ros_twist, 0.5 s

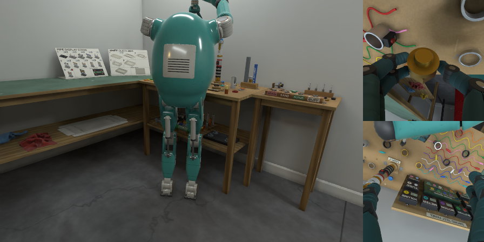R 478 -4 1261, 0 -1 -100, 12 99 -1, 126, tips 0 -75 146, 12 74 147, -12 74 147. L 369 10 860, 1 44 -90, -81 -53 -27, 37, tips 0 27 145, 12 -28 146, -12 -26 146. Base. Camera -1412 -192 1074, 94 13 -32, 15 -99 3

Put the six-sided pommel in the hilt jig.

right_twist: {linear: {x: 0.000, y: 0.000, z: 0.000}, angular: {x: 0.00, y: 0.00, z: 0.00}}
right_gripper: {position: 0.126}
right_thumb: {thumb_x: 0.000, thumb_y: 0.000, thumb_z: 0.000}
right_index: {index_x: 0.000, index_y: 0.000, index_z: 0.000}
right_middle: {middle_x: 0.000, middle_y: 0.000, middle_z: 0.000}
left_twist: {linear: {x: 0.024, y: 0.042, z: 0.037}, angular: {x: -0.62, y: -0.32, z: 0.01}}
left_gripper: {position: 0.022}
left_thumb: {thumb_x: 0.000, thumb_y: 0.000, thumb_z: 0.000}
left_index: {index_x: 0.000, index_y: 0.000, index_z: 0.000}
left_middle: {middle_x: 0.000, middle_y: 0.000, middle_z: 0.000}
cmd_vel: {linear: {x: 0.000, y: 0.000}, angular: {z: 0.000}}
